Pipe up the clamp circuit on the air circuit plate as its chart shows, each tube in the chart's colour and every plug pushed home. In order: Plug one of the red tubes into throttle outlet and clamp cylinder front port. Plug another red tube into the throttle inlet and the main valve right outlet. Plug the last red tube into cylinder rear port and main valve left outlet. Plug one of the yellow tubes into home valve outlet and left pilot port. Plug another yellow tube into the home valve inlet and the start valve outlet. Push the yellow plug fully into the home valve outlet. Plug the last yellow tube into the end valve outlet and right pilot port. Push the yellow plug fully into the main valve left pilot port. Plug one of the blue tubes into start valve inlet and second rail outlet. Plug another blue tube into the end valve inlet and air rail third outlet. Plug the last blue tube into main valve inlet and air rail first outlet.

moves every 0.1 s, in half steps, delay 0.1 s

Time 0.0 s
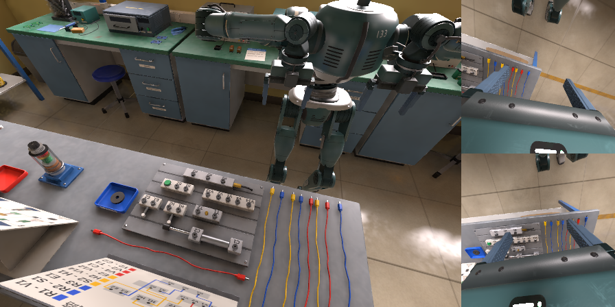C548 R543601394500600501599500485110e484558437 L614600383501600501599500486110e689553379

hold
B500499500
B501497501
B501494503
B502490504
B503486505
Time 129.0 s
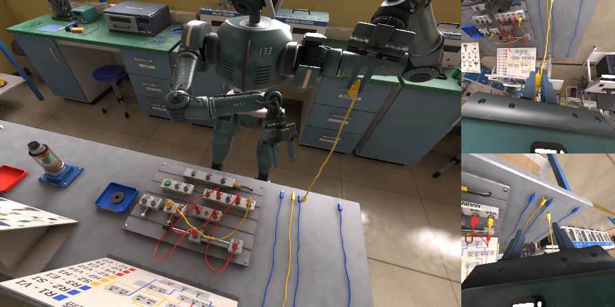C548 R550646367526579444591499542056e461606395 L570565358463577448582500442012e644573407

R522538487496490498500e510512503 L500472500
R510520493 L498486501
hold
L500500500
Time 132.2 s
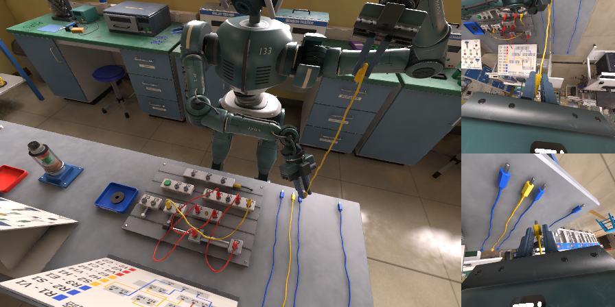C548 R566660346534578447587496550015e476611397 L570558358463577447582500443012e642569405

hold
hold
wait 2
R490490507500502500500
R477478516500506500500e477486492
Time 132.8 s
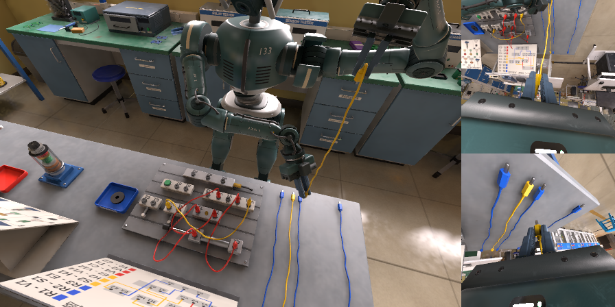C548 R566660346534578447587496549013e476611397 L570558358463577447582500443012e642569405

R461464528500508500500
R449452539500512500500 L497500500
R440444543500514500500 L487508499
R435444543500514503500 L474522498500498500500
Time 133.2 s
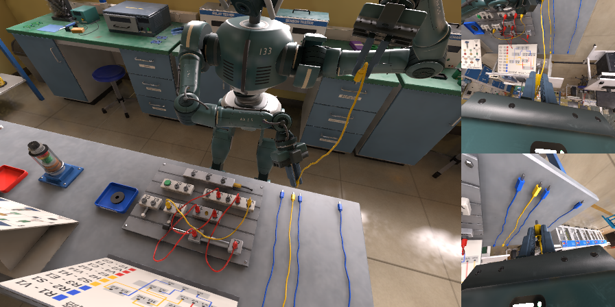C548 R556651353530578444590496543013e467608395 L570559358463577447582500443012e642569405

R426458538500514503500e440478498 L453538496500496500500
R419472531500516500500e436486503 L435552495500494500500
R413486522500516500500e428494509 L422560494500492500500
R409496518501514502500e427500515 L421564495500492500500
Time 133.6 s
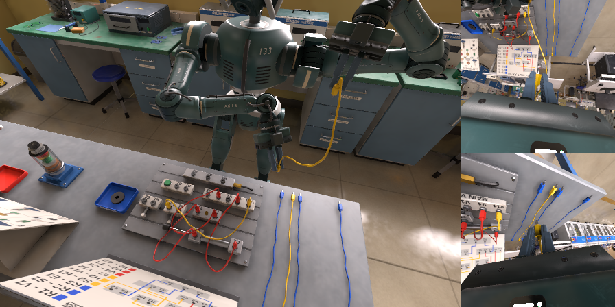C548 R539642361523577441594497533013e454604395 L558568357465577446584500446012e640568402

R406500515501514502500e426502520 L421564495500494500500
R406498515498514501500e424498524 L421562495500494500500
R406498515498514501500e425496529 L418562495501492502500
R407498517501514502500e428496534 L418562495501492502500
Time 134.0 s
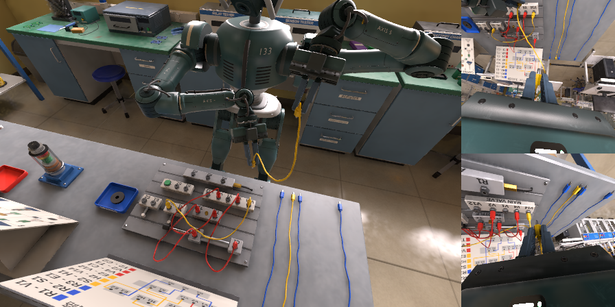C548 R519641365516577438597497523013e437604399 L540583356469577444587499451012e631562393

R407498517501514502500e427496539 L421564495500494500500
R408500516498514501500e426496545 L421562495500494500500
R407500514498514501500e427496552 L421562495500492500500
R406498515501514502500e430492557 L421562495500492500500
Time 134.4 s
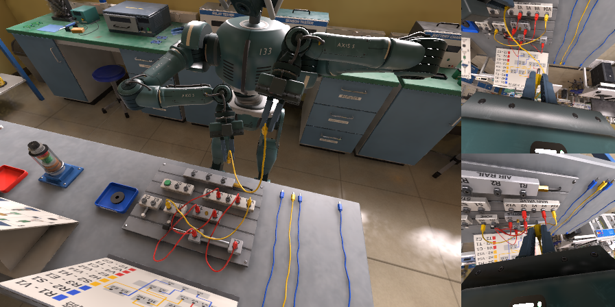C548 R498641369509577437599498512013e420603408 L522597355472577443590500456012e615558381

R407498517503514500500e430490564 L421562495498494501500
R408498519504514499500e435488571 L419564493500494503500
R408500519512514499500e437482574 L419564493501492502500
R407500517515514497500 L421562495500492500500
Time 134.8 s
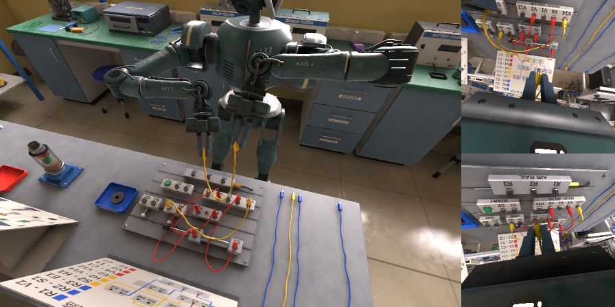C548 R477641373503579439600498501013e405601423 L504612354475577441592500461012e594558371

R408498516513514498500 L422562494500492500500e400522483
R407496517510514500500 L419562493500492500500e401526489
R407498517508514501500 L419564493500494500500e405536494
R408498519506514501500 L421564492500494500500e411542499
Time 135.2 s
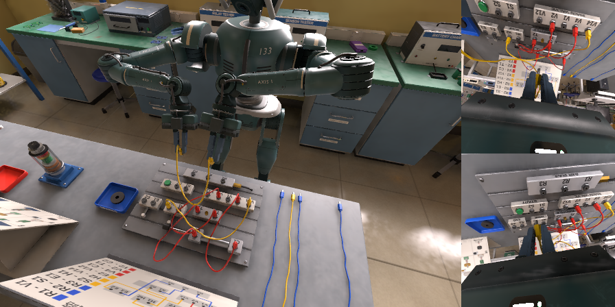C548 R456640377497584446599497490013e393596441 L486626353479577440594500467012e571563367

R407498517500514503500 L421562492500492500500e411544506
R407498517495514503500 L423562491500492500500e413550512
R411498519493514505500 L430564484500494500500e426548516
R418498516491512504500 L442564473500496500500
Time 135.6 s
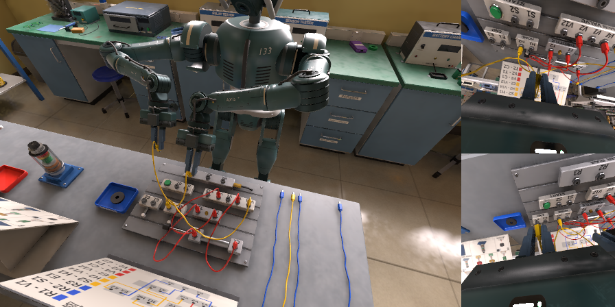C548 R435640381490584446598499480013e388593460 L468641352483577439596499472012e550573368

R438498512491510504500 L459562456
R459498507493506505500 L475560444498498501500
R482500503 L486556446
L490546455
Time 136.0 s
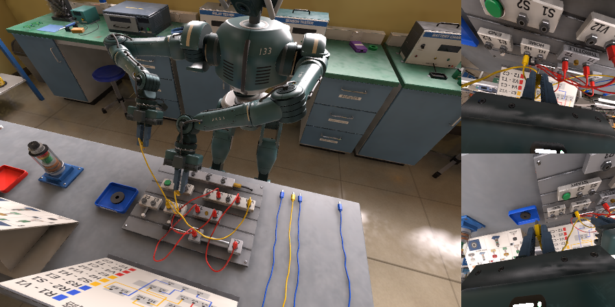C548 R424639383484580442597500474013e387591474 L460654343484577438597500474012e540585371

L494532467
R500500500 L498518480
L500508490
hold
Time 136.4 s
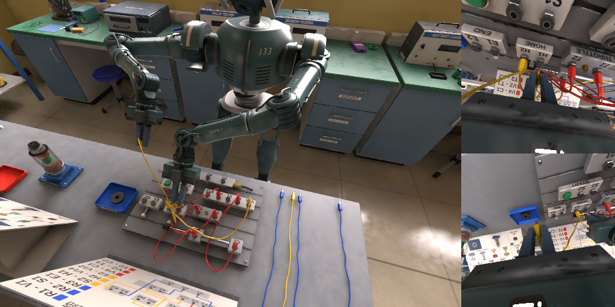C548 R423640383484580442597500474013e387591475 L458661337484576438597500474012e538591372

hold
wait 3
L502500499
hold
hold
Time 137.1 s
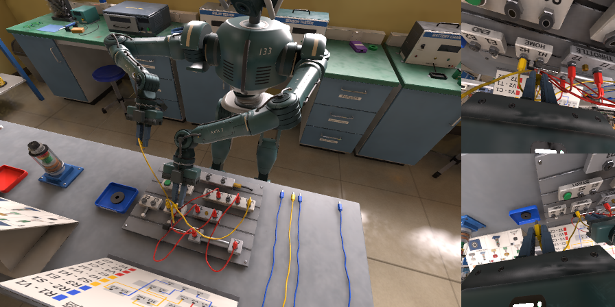C548 R423640383484580442597500474013e387591475 L459661336484576438597500474012e539591372

hold
L499504498
L499508498501500502500e498498501
L497514500500500503500
L499516498
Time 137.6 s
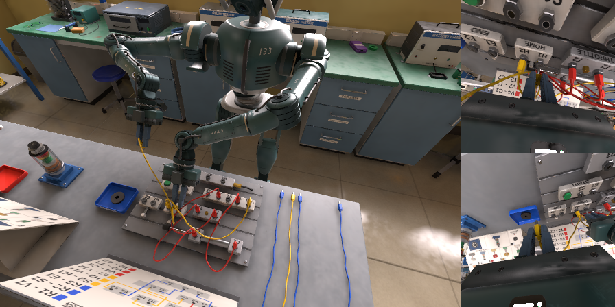C548 R423639383484580442597500474013e387591475 L459662336483576438597501474012e538591372

L500516500
L500512500
L500516500
L500518500
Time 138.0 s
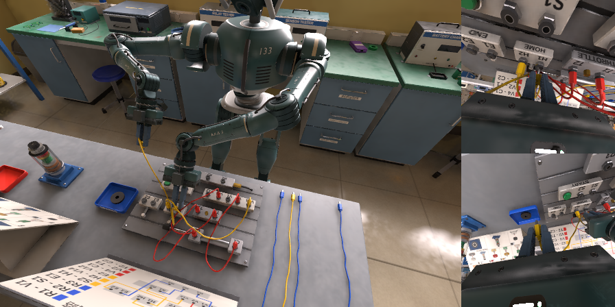C548 R424639384484580442597500474013e387591475 L458664336482575437597501474012e538592372

hold
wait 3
L500510500
L500506500
L501496502503500500500
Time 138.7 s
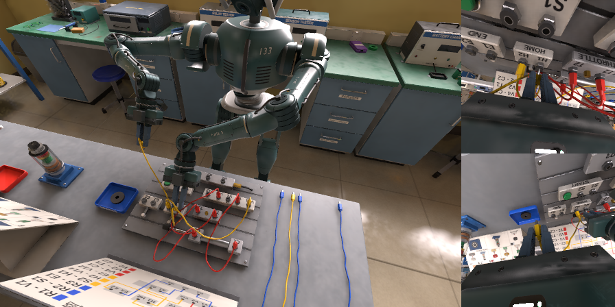C548 R424639383484580442597500474013e387591475 L458664336482575437597501474012e538593372

L501488502
L500486500
L500490500
L500494500
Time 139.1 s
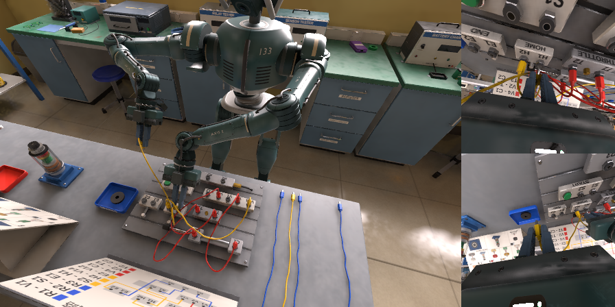C548 R423639383484580442597500474013e387591475 L458662336482576438597501474012e539592372

hold
hold
hold
L498504501
L497508500501500502500
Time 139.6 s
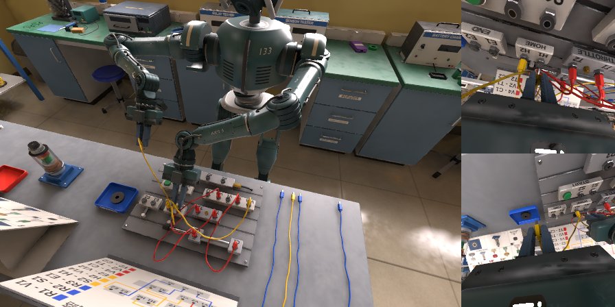C548 R423639383484580442597500474013e387591475 L458662336482576438597501474012e539591372

L497512500
L500514500
L500514500
L500512500
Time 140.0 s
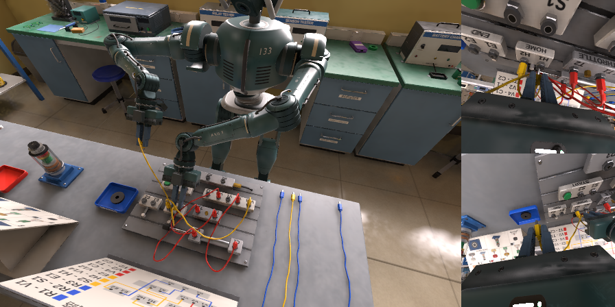C548 R423639383484580442597500474013e387591475 L458664336482576438597502474012e538593372

L498514501501500502500
hold
L497516502
hold
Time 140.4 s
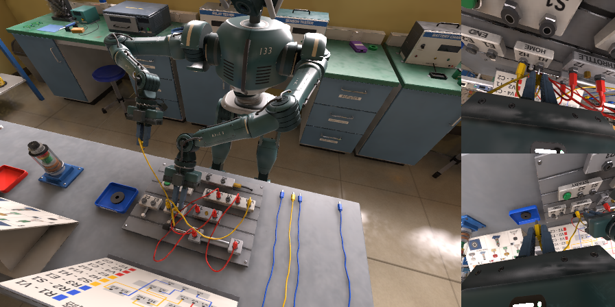C548 R424639383484580442597500474013e387591475 L458664336481575437597503475012e538594372

L498514504
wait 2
L498510504
L498506504
L498498504e500488500
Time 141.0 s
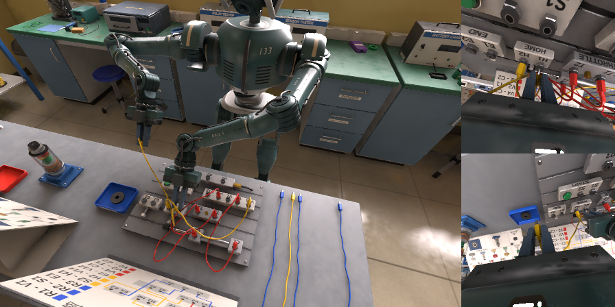C548 R424639383484580442597500474013e387591475 L458664336481575437597503475012e538594372

L498490504
L498486504
L500488500
hold
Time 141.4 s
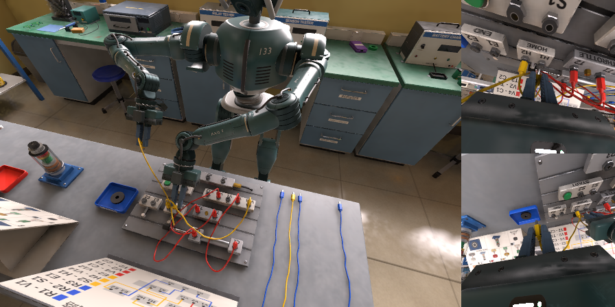C548 R423639383484580442597500474013e387591475 L458662336481576438597503474012e538591372

hold
hold
L502502499497500502500
L502506499494500502500
L502510499494500502500
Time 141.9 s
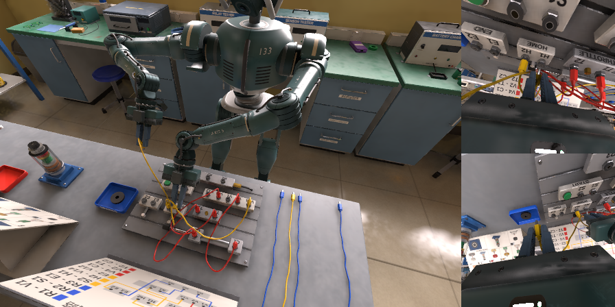C548 R423639383484580442597500474013e387591475 L458662336481576437597503474012e539591371

L500512500
L502514499498500501500
L500512497
L500512500
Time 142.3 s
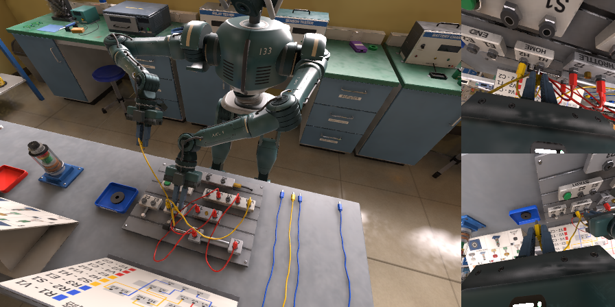C548 R423639383484580442597500474013e387591475 L458664336480573435597504474012e539593372

L500514500
hold
L500514500
hold
hold
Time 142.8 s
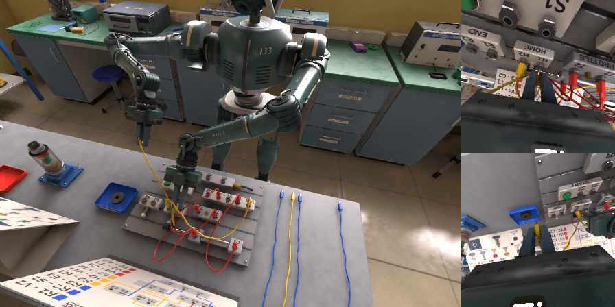C548 R424639384484580442597500474013e387591475 L458664336479572434597504474012e539593372

hold
L500510500
L500506500
L500498500
L500490500
L500486500
L500488500
